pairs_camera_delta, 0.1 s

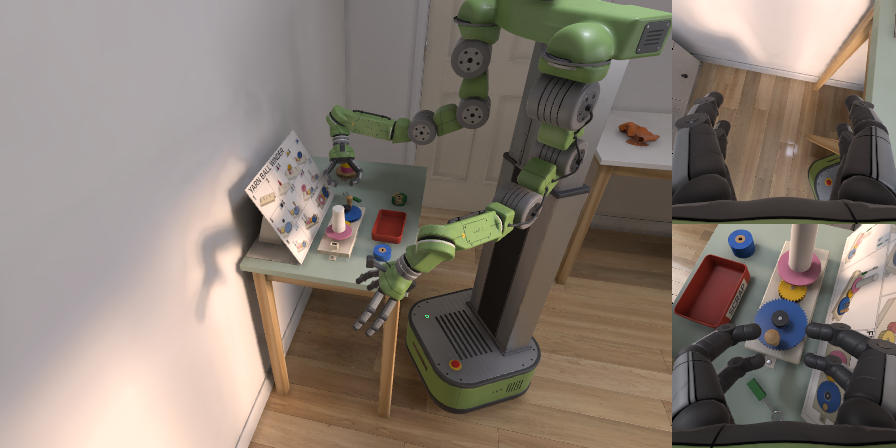R 28 -134 1496, 7 99 -9, -100 6 -5, 42, tips 19 -29 131, 18 29 131, -18 29 130, -18 -29 130. L 71 199 1029, -57 63 53, 8 -60 80, 126, tips 18 74 147, 18 -74 147, -18 -74 147, -18 74 147. Base. Camera 902, -3 -80 -60

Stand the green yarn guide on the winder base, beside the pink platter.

R: position x=+19 y=+2 z=+35 rotation rx=-1.4 ry=-12.0 rz=-9.7 grip=-1 thumb thumb_x=+0 thumb_y=+1 thumb_z=+0 index index_x=+0 index_y=+0 index_z=+0 middle middle_x=+0 middle_y=-1 middle_z=+0 ring ring_x=+0 ring_y=+0 ring_z=+0 | L: position x=+0 y=+0 z=+0 rotation rx=-0.1 ry=+0.0 rz=+0.0 thumb thumb_x=+0 thumb_y=+0 thumb_z=+0 index index_x=+0 index_y=+0 index_z=+0 middle middle_x=+0 middle_y=+0 middle_z=+0 ring ring_x=+0 ring_y=+0 ring_z=+0 | base forward=+0 left=+0 turn_left=+0.0
